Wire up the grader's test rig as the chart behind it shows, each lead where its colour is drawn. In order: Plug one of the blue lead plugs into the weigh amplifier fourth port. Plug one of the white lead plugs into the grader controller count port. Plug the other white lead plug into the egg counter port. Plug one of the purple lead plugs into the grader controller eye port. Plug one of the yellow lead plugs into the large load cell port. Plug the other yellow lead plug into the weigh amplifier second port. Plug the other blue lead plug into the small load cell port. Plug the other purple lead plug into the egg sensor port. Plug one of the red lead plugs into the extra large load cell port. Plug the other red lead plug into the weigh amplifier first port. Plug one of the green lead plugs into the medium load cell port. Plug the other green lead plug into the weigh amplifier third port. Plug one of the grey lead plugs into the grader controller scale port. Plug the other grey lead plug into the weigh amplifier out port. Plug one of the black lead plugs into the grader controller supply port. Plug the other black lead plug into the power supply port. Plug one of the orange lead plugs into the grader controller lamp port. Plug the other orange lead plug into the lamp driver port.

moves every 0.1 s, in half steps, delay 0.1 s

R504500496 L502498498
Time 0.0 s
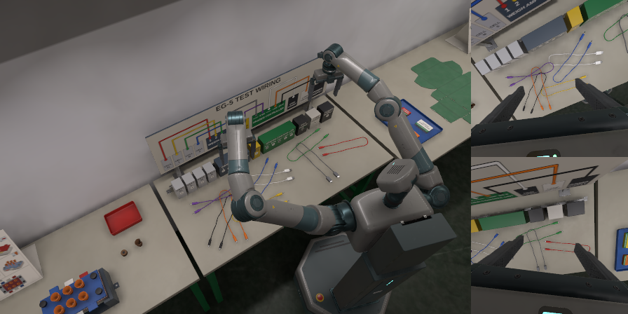C555 R600804550500600500597500524128e656765493 L491807459500600500597500524128e502763378

R504496496 L504494498
R504490496e492498502 L504488498e500490504
R504478496e494486502 L504476498e500480504
R504466496e496472502 L502464498e498466504
R506454496e494462502 L502452498e498456504
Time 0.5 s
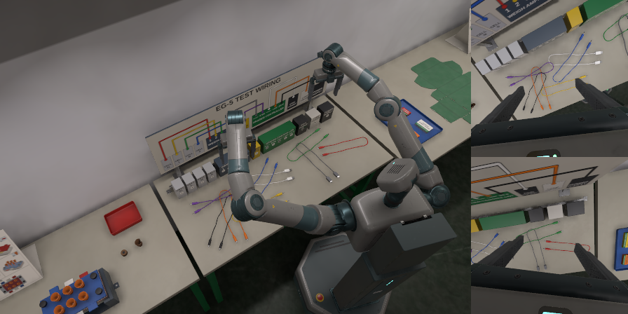C555 R599802550500600500597500524128e656763493 L491805459500600500597500524128e502760378

R504444496e488460502 L502442498e500448506
R504434498e478464499 L504432498e502440506
R504430498e474466499 L504430498e504438506
R504434498e480460500 L504434498e502440506
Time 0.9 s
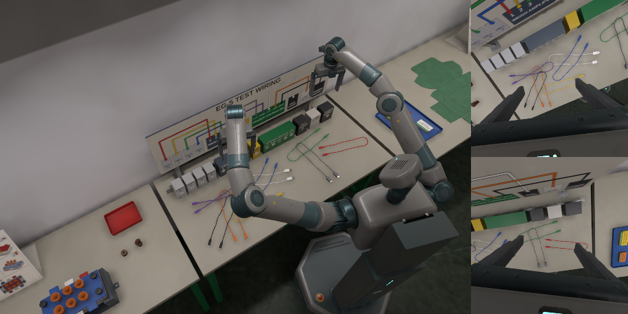C555 R600792550500600500597500524128e654755493 L491795459500600500597500524128e502751379

R504440496e490452502 L502440498e500442506
R504442496e492450502 L502438498e500442506
R504440496e492450502 L502438498e500442506
R506440496e492450500 L504438498e500442506
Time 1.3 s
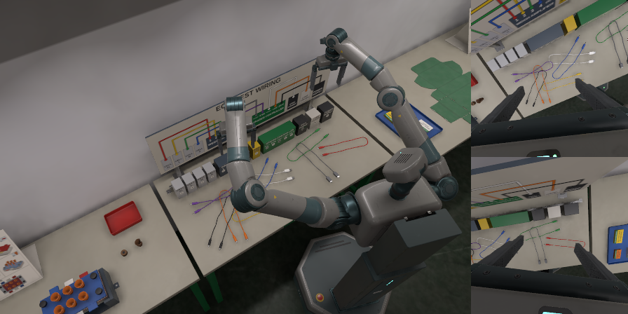C555 R599782551500600500597500524128e654746493 L491785459500600500597500524128e503741379

R504444496e494450502 L504442498e500444504
R504444496e494450502 L504442498e500444504
R504442496e494450502 L502440498e500444504
R506442496e492450502 L502440498e498442506
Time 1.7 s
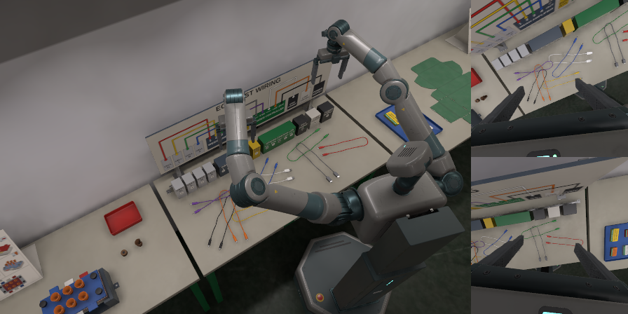C555 R599772551500600500597500524128e654736493 L491776459500600500597500524128e503732379

R506442496e492450502 L502440498e498444506
R506442496e494450502 L504440498e498444506
R504440496e492452502 L504438498e500442506
R504440496e492450502 L504438498e500440506
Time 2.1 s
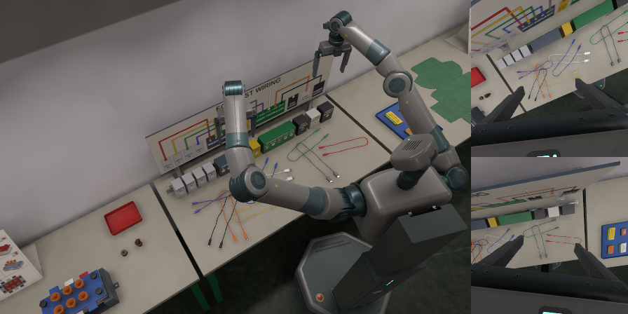C555 R599763551500600500597500524128e654726493 L491766459500600500597500524128e502722379

R506442496e492448502 L504438498e500440504
R506442494e494448500 L504440498e500442504
R506442494e492452500 L504442498e500444504
R506442496e490454502 L502442498e500446506
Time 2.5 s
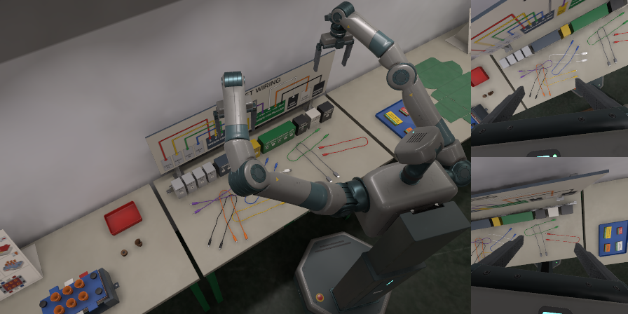C555 R599753551500600500597500524128e654716493 L491757459500600500597500524128e503712379

R504448496e496450502 L502444498e498446504
R504456496e508442504 L502452498e494450504
R506466496e508454504 L504464498e494462502
R506478496e502474502 L504476496e496476504
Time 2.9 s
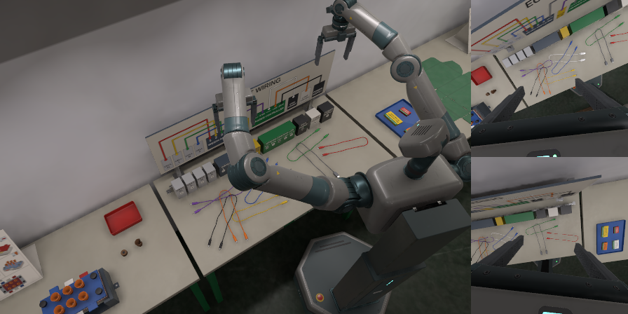C555 R599745551500600500597500524128e656706493 L491748460500600500597500524128e502704378

hold
hold
hold
hold
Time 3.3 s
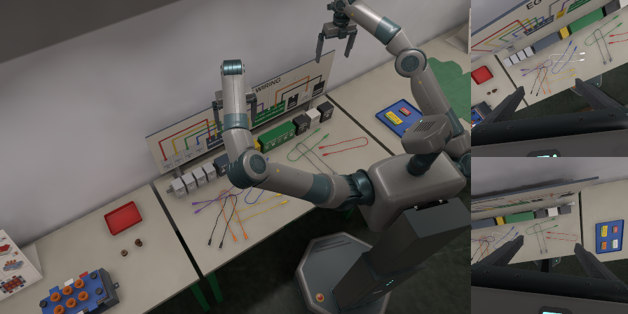C555 R599743551500600500597500524128e656704493 L491746459500600500597500524128e502703378

hold
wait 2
R502500496500500502500 L504498498
R494506494498502506500
R486512494496504510500
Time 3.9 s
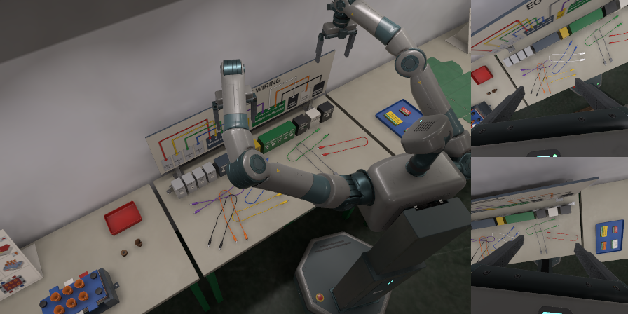C555 R599743551500600500597500524128e656704493 L491746459500600500597500524128e502703378

R476516491494508514500
R468520491492510518500
R458524487487512522500
R448528483485514526500
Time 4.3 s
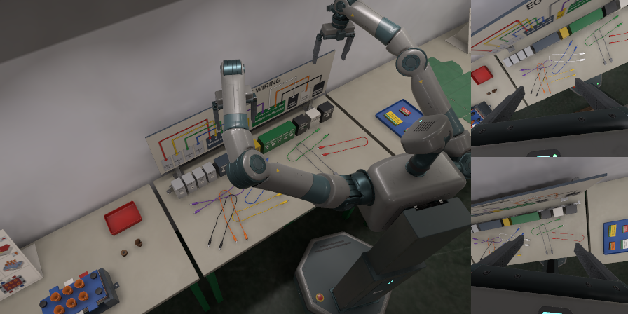C555 R594746550492600496598509519128e658705495 L491746459500600500597500524128e502703378

R438528479481518530500
R431526474477522533500
R425520470471528537500
R417514464465530539500
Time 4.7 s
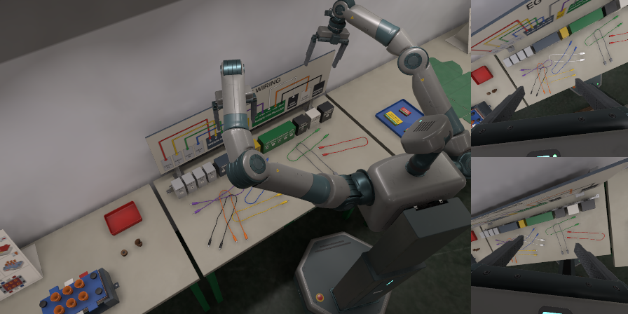C555 R584751547475596487596526507128e662708499 L491746459500600500597500524128e502703378

R411504458457534541500
R409492454451538543500e525530533
R407478452443542543500
R411462452435546542500
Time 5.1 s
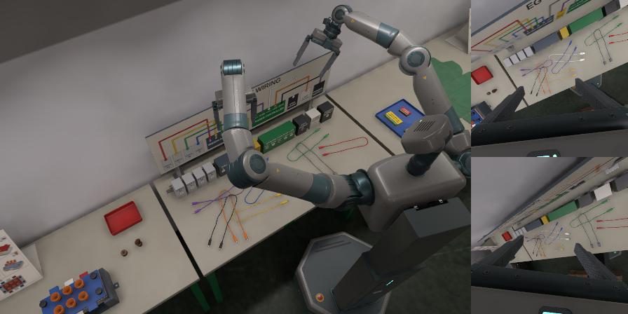C555 R568752541450583473587546480128e667712504 L491746459500600500597500524128e502703378

R415446452425550542500
R423430458417552540500
R433414468407552538500
R446402479399550534500
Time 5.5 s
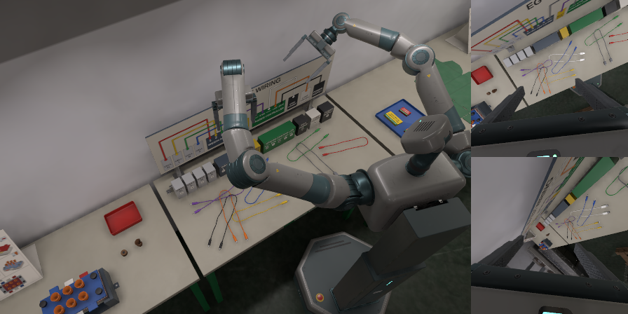C555 R554744533425554462564546438128e675717510 L491746459500600500597500524128e502703378

R458394491389550531500
R474388505381546527500
R490390520375544523500
R507396534370540519500
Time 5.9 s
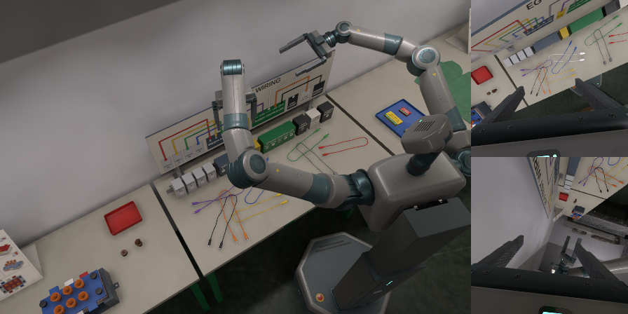C555 R546727532408516464537504407128e685723516 L491746459500600500597500524128e502703378

R521410547364536517500e561560533
R535426557360532513500e563562531
R545446563358528511500
R554468565358524507500
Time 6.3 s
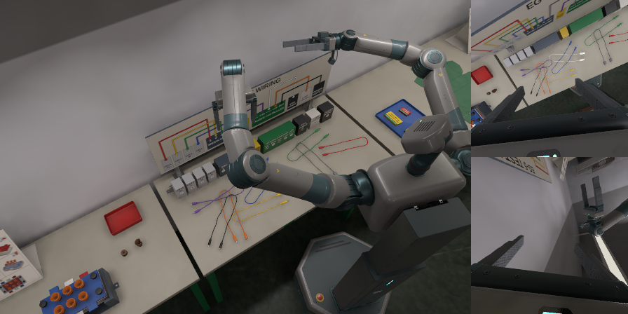C555 R549713540402487485520437425128e696731521 L491746459500600500597500524128e502703378

R563494563360522505500
R571518560362520501500
R577540552364520497500
R583562540366520493500e570532506
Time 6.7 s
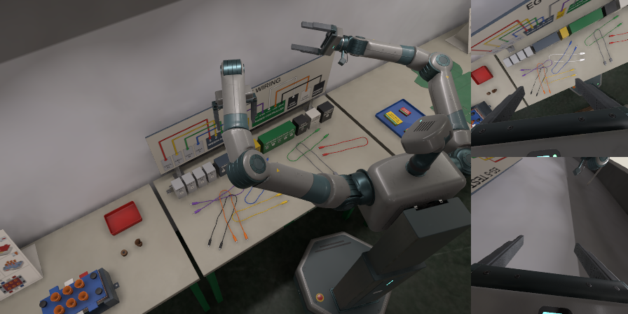C555 R559712551402483511516402491128e708739523 L491746459500600500597500524128e502703378

R589580526370522489500e576524500
R596594512376524487500e576518496
R604606496380526483500e578512492
R611616479384528481500e576512490
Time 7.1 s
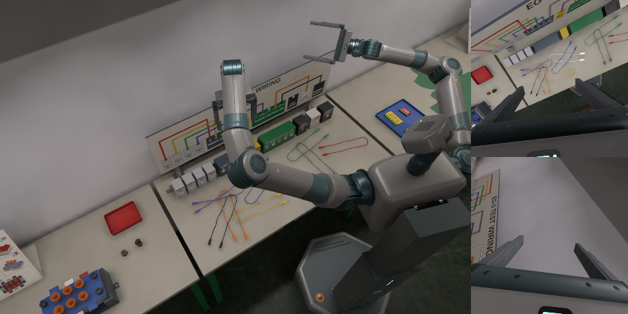C555 R573725556405504530515420559128e721744523 L491746459500600500597500524128e502703378

R617620463390530477500e574512488
R623624447397532474500e572512486
R630624433403532470500e570512484
R636622421409534468500e564516483
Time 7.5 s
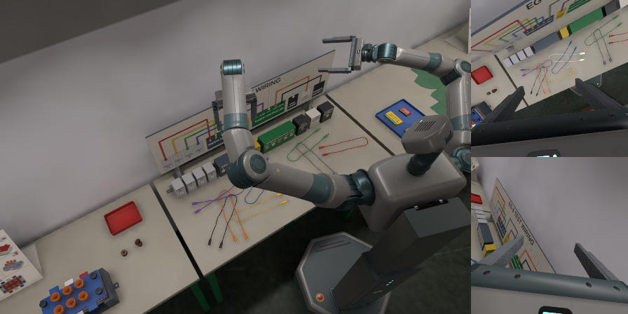C555 R592745550413535534522467592128e734746520 L491746459500600500597500524128e502703378

R642616413415536466500e564516482
R646610407423536464500e560512479
R650602403429536460500e560512479
R652594400437536459500e554510479
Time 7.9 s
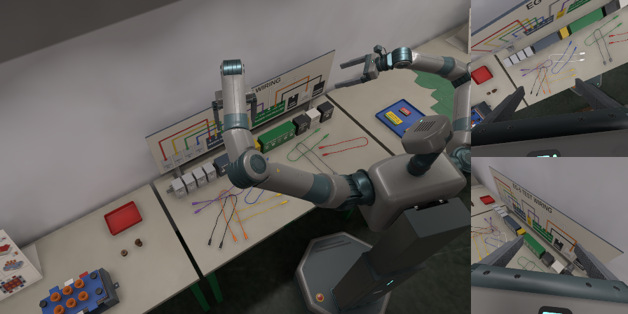C555 R615764536428564526539507592128e745749517 L491746459500600500597500524128e502703378

R652584402443536459500e551512479
R652574404451534457500e549512479
R650566409457534457500e545510479
R646556415463532457500e538510481
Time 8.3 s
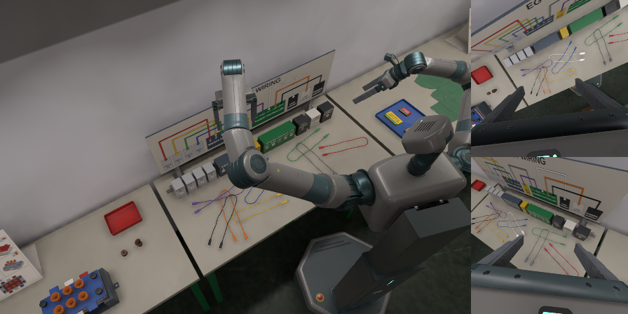C555 R639778520449585515560523576128e754751513 L491746459500600500597500524128e502703378

R640548421469530459500e536510481
R634540427475528461500e534510481
R626532433481526462500e532506483
R615526441485524466500e528506483
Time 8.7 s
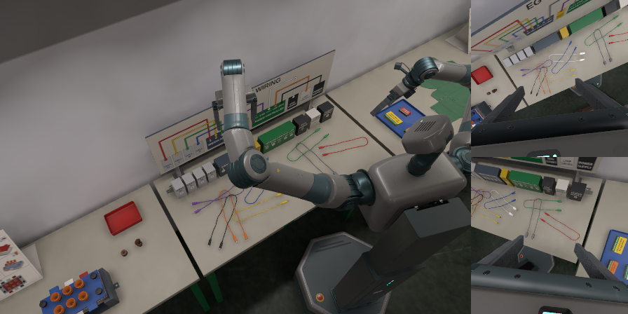C555 R662786507471595507578519560128e761752509 L491746459500600500597500524128e502703378

R603520448487520468500e522506487
R591514456489518472500e520508488
R579510464493516474500e518502490
R567508470495514478500e514504492
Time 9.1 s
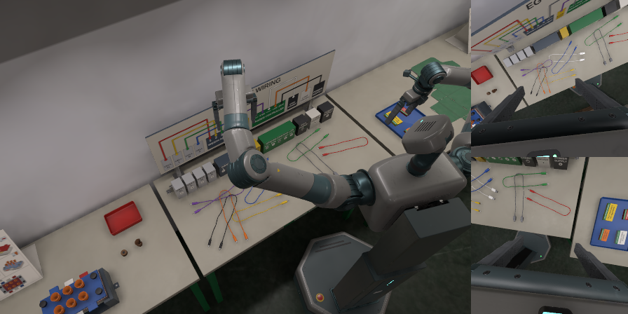C555 R679790499489599502587509549128e766753506 L491746459500600500597500524128e502703378

R555506475496510482500e510504494
R542502481496508488500e508506494
R530500487498504492500
hold
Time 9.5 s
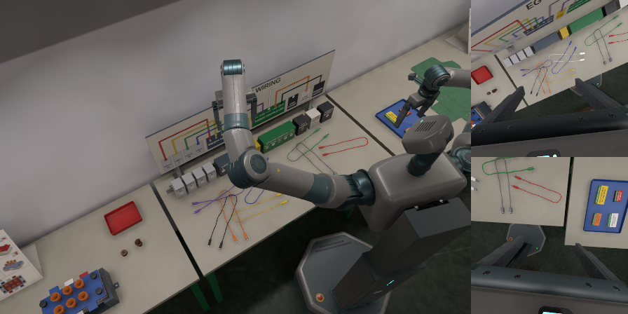C555 R687791495498600500590501543128e767753505 L491746459500600500597500524128e502703378

hold
R502500496500500498500
hold
hold
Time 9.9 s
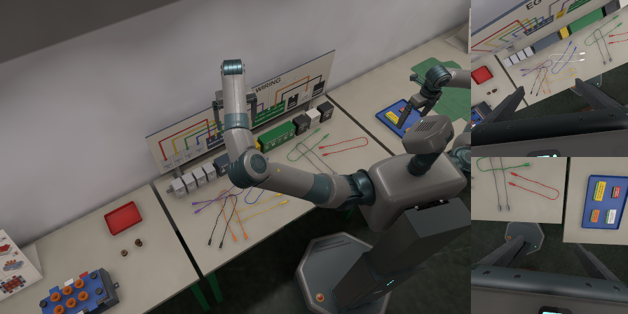C555 R689791495500600500590500543128e767753505 L491746459500600500597500524128e502703378

R502498498
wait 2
R504498498
R504498496
hold
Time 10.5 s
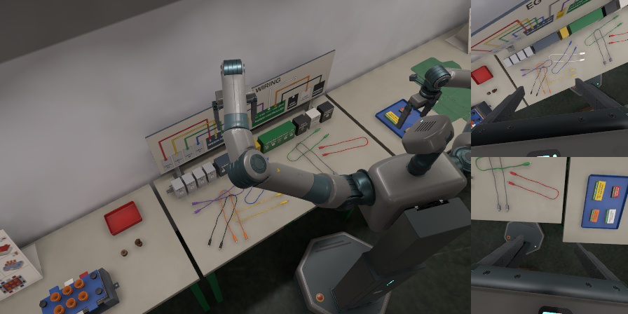C555 R689791495500600500590500543128e767753505 L491746459500600500597500524128e502703378

R504498496
hold
hold
R502498498
B499502501
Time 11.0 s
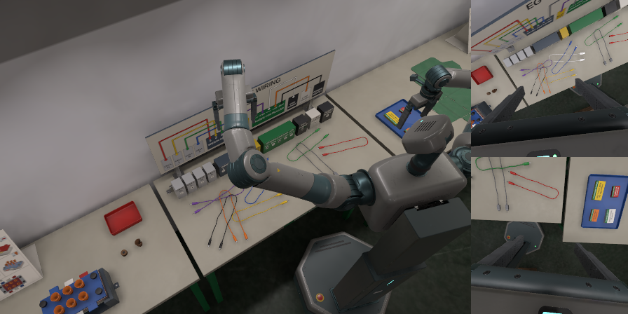C555 R689791494500600500590500543128e768753505 L491746459500600500597500524128e502703378

B498509504
B496518507
B494527510
B492535514
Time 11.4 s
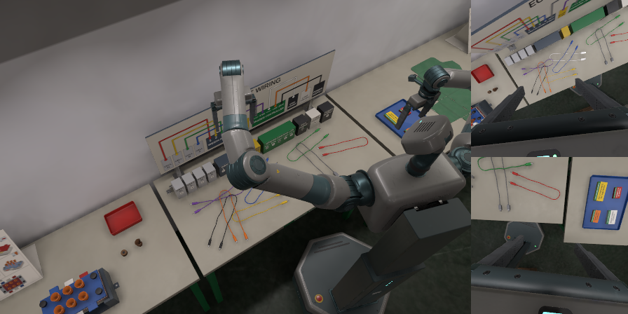C555 R684791493500600500590500544128e759753504 L487746456500600500597501525128e496703372

B490543518
B489550520
B487556522
B486560525
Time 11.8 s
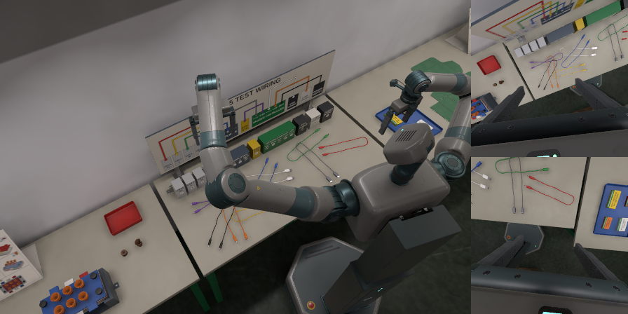C555 R660791486500600500587500549128e734753500 L465746437500600500595500530128e478703354

B484564527
B484567527
B483568528
B483568528
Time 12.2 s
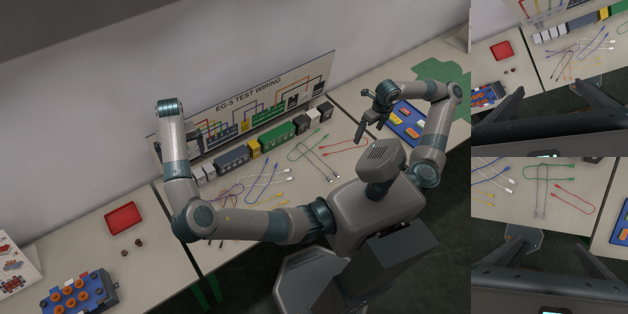C555 R627791473500600500583500556128e699753493 L436746409500600500593500538128e456703326

B484568528
B485566527
B485562526
B486558524
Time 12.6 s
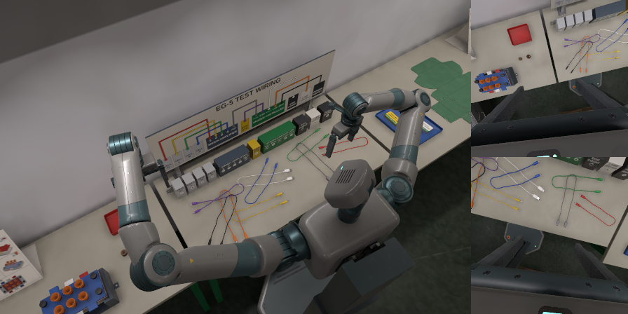C555 R594791456500600500578500562128e664753483 L409747377500600500589500545128e436703297

B488553521
B489546519
B491539516
B493531513
